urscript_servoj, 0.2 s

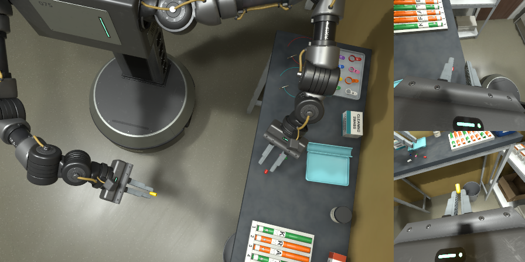R joints 64 -10 -59 73 -55 -16 -123, 515 273 75, 6 85 -52, 100 -6 3, 9. L joints 63 117 -81 117 -27 16 -103, 356 590 86, 66 -25 -71, -38 -93 -3, 28. Torso joints 648. Camera 568 431 1085, -25 -6 -97, -23 97 0
servoj([1.1100, -0.1693, -1.0250, 1.2752, -0.9605, -0.2852, -2.1506]) # right
rq_move(235) # right
servoj([1.1063, 2.0393, -1.4188, 2.0459, -0.4697, 0.2713, -1.8003]) # left
rq_move(191) # left
set_torso([0.648])

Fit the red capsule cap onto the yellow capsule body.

servoj([1.0758, -0.1813, -0.9585, 1.2642, -0.9874, -0.3054, -2.0484]) # right
rq_move(240) # right
servoj([1.1101, 2.0125, -1.4947, 2.0015, -0.4237, 0.2571, -1.7928]) # left
set_torso([0.649])
